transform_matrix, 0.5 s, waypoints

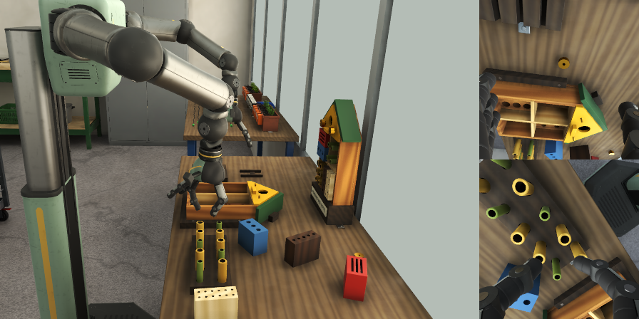R 399 -310 158, -7 5 -100, -82 56 9, 33, tips 0 -28 145, 23 103 129, 0 23 147, -23 99 132. L 505 199 182, 2 -30 -95, 100 6 0, 126, tips 0 75 145, 23 -74 147, 0 -74 147, -23 -74 147. Base. Camera 380 -1327 659, 10 94 -33, 100 -9 4
right matrix: -0.562 -0.824 -0.072 0.399 -0.827 0.560 0.047 -0.310 0.002 0.085 -0.996 0.158; gripper: 0.033; thumb: 0.000 -0.028 0.145; index: 0.023 0.103 0.129; middle: 0.000 0.023 0.147; ring: -0.023 0.099 0.132
left matrix: -0.057 0.998 0.016 0.505 0.951 0.059 -0.304 0.199 -0.305 -0.003 -0.952 0.182; gripper: 0.126; thumb: 0.000 0.075 0.145; index: 0.023 -0.074 0.147; middle: 0.000 -0.074 0.147; ring: -0.023 -0.074 0.147
base: 0.000 0.000 0.000

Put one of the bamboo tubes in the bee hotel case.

right matrix: -0.914 -0.403 -0.034 0.385 -0.405 0.911 0.075 -0.252 0.001 0.083 -0.997 0.105; gripper: 0.029; thumb: 0.000 -0.024 0.145; index: 0.023 0.102 0.129; ring: -0.023 0.102 0.129
left matrix: -0.048 0.999 0.013 0.504 0.953 0.050 -0.300 0.199 -0.300 -0.002 -0.954 0.181; thumb: 0.000 0.076 0.145; index: 0.023 -0.073 0.147
